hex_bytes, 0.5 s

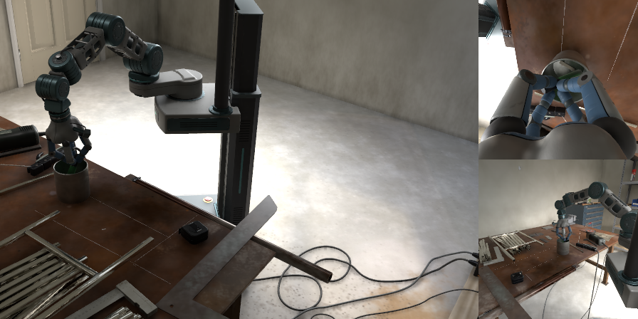R -464 873 1436, 9 99 15, -96 12 -25, 9, tips 0 -17 155, 9 0 151, 0 11 151, -22 0 156. Camera 1002, 3 50 86, 100 -7 0

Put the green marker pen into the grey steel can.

8288318988077F17E7D488007398458F28008698008E8868716800867
